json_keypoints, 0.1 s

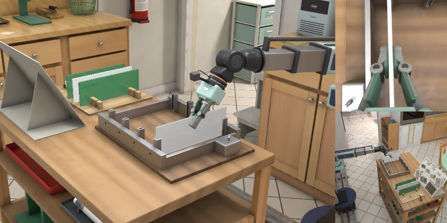R 848 -162 105, 64 -2 -77, -4 -100 0, 5. Base. Camera 1719 788 688, -58 -71 -39, -78 63 1
{"arm": {"points": [771.7, -158.8, 197.8, 848.4, -149.2, 105.3, 847.5, -174.2, 105.3]}, "base": [0.0, 0.0, 0.000]}

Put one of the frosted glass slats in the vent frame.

{"arm": {"points": [771.6, -158.7, 197.8, 848.8, -137.2, 105.3, 847.0, -186.1, 105.3]}, "base": [0.0, 0.2, 0.000]}
